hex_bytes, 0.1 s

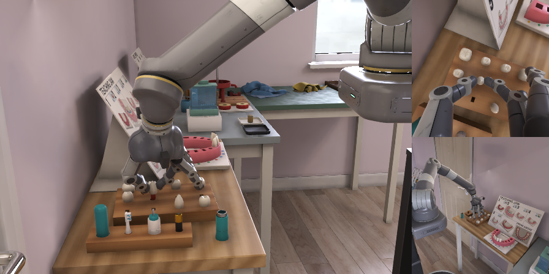R -126 370 883, -15 88 45, 91 -5 40, 13, tips 0 -19 175, 30 102 173, 0 17 177, -30 101 174. Base. Camera 435, 0 28 96, 100 2 0

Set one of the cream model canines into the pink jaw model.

8668467BC7E67FD833FFF8008008008007EC7FF800800800800800800800800800
